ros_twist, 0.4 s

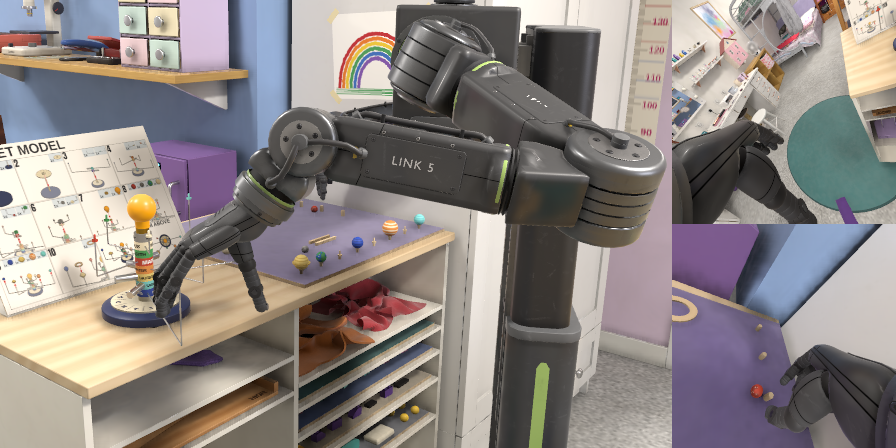R 352 -695 57, 0 0 -100, 33 -95 0, 18, tips 13 18 104, 13 61 105, 5 36 63, -8 34 55, -18 33 50. L 286 470 217, 0 0 -100, -99 -17 0, 81, tips 13 10 103, 18 -89 104, 3 -90 105, -11 -90 102, -24 -88 86. Base. Camera 57 1223 525, 13 -95 -27, -99 -14 2

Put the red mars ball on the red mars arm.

right_twist: {linear: {x: 0.034, y: -0.003, z: -0.070}, angular: {x: 0.00, y: 0.00, z: 0.00}}
right_gripper: {position: 0.015}
right_thumb: {thumb_x: 0.002, thumb_y: 0.007, thumb_z: 0.000}
right_index: {index_x: 0.000, index_y: -0.008, index_z: 0.000}
right_middle: {middle_x: 0.000, middle_y: 0.000, middle_z: 0.000}
right_ring: {ring_x: 0.000, ring_y: 0.000, ring_z: 0.000}
right_little: {little_x: 0.000, little_y: 0.000, little_z: 0.000}
left_twist: {linear: {x: 0.000, y: 0.000, z: 0.000}, angular: {x: 0.00, y: 0.00, z: 0.00}}
left_gripper: {position: 0.081}
left_thumb: {thumb_x: 0.000, thumb_y: 0.000, thumb_z: 0.000}
left_index: {index_x: 0.000, index_y: 0.000, index_z: 0.000}
left_middle: {middle_x: 0.000, middle_y: 0.000, middle_z: 0.000}
left_ring: {ring_x: 0.000, ring_y: 0.000, ring_z: 0.000}
left_little: {little_x: 0.000, little_y: 0.000, little_z: 0.000}
cmd_vel: {linear: {x: 0.000, y: 0.000}, angular: {z: 0.000}}
